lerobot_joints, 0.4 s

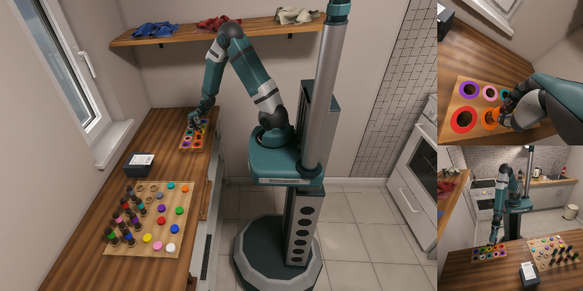R joints 35 28 129 -14 -2, 461 -268 111, -1 -2 -100, 83 -55 1, 20, tips 16 28 124, 21 64 125, 4 63 125. Torso joints 727. Base. Camera 118 817 870, 16 -76 -62, -99 -13 -10
{"j1.pos": 35.3, "j2.pos": 28.5, "j3.pos": 128.6, "j4.pos": -14.4, "j5.pos": -2.4, "grip.pos": 21, "thumb_x.pos": 15.9, "thumb_y.pos": 28.0, "thumb_z.pos": 124.4, "index_x.pos": 21.0, "index_y.pos": 63.7, "index_z.pos": 125.0, "middle_x.pos": 3.7, "middle_y.pos": 62.9, "middle_z.pos": 125.2, "t1.pos": 726.7, "forward.pos": 0.0, "left.pos": 0.0, "turn_left.pos": 0.0}

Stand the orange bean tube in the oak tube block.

{"j1.pos": 35.4, "j2.pos": 29.8, "j3.pos": 128.4, "j4.pos": -15.6, "j5.pos": -2.3, "grip.pos": 6, "thumb_x.pos": 16.0, "thumb_y.pos": 41.8, "thumb_z.pos": 120.5, "index_x.pos": 20.6, "index_y.pos": 56.7, "index_z.pos": 123.0, "middle_x.pos": 4.2, "middle_y.pos": 56.5, "middle_z.pos": 122.6, "t1.pos": 726.7, "forward.pos": 0.0, "left.pos": 0.0, "turn_left.pos": 0.0}
